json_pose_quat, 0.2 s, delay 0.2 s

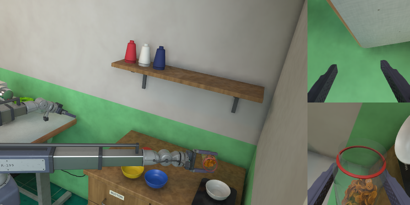R 588 -970 925, 54 -84 -11, -28 -6 -96, 75. L 733 25 819, 81 -17 -56, 21 98 0, 80. Camera -422 -1038 1598, 86 34 -39, 41 -90 11
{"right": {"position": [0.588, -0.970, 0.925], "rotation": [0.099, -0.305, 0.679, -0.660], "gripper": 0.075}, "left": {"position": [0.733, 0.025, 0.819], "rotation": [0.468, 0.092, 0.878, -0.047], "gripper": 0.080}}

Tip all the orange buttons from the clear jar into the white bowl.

{"right": {"position": [0.589, -0.984, 0.924], "rotation": [0.115, -0.281, 0.689, -0.658], "gripper": 0.065}, "left": {"position": [0.732, 0.025, 0.819], "rotation": [0.468, 0.092, 0.878, -0.048]}}
